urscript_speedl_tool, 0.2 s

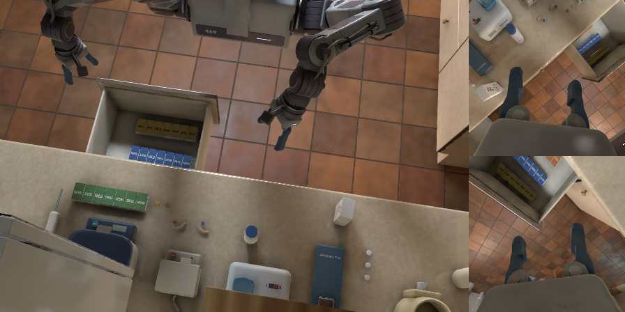R -436 1134 640, 0 99 -10, -69 -7 -72, 72. L 77 1074 429, -39 86 -32, -44 13 89, 72. Base. Camera 1602, -1 95 32, 100 1 0

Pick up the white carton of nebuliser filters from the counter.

speedl(in_tool([0.000, 0.000, 0.000, 0.00, 0.00, 0.00]), a=5) # right
rq_move(0) # right
speedl(in_tool([-0.222, -0.272, 0.053, 0.56, 0.57, -0.61]), a=5) # left
rq_move(0) # left
set_base([0.000, 0.000, 0.00])
